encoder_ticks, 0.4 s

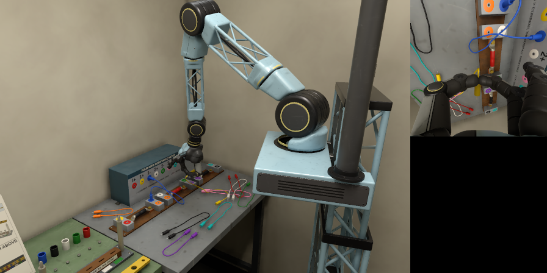R joints 20 50 -14 123 -41 -11 40, 552 -316 151, 21 -17 -96, 88 -41 26, 0, tips 0 -11 159, 30 102 173, 0 9 161, -30 111 168. Torso joints 737. Base. Camera 78 1042 832, 26 -91 -32, -96 -28 1
2272,2622,1894,3449,1578,1923,2505,0,0,-11,159,30,102,173,0,9,161,-30,111,168,737,0,0,2048

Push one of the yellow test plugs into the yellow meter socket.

2184,2638,1837,3426,1438,1924,2317,0,0,8,145,30,99,174,0,-22,137,-30,102,173,737,0,0,2048
